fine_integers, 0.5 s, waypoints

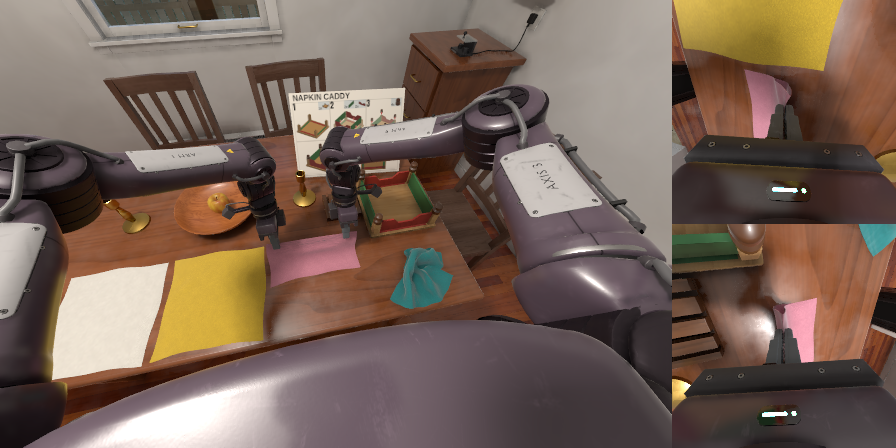R 474 -119 73, -26 0 -96, -96 2 26, 2. L 480 94 74, -26 0 -96, 96 -1 -26, 2. Base. Head -12 56. Camera 127 -15 665, 54 -12 -83, -21 -98 0
47390,-11898,7325,20609,-20988,-2814,196,47961,9358,7377,-20853,-20714,2786,195,0,0,0,-2078,9763

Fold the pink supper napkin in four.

49940,-11924,4325,20086,-20367,-3769,0,50511,9331,4377,-20264,-20007,3727,0,7,11,-1,-2086,9762
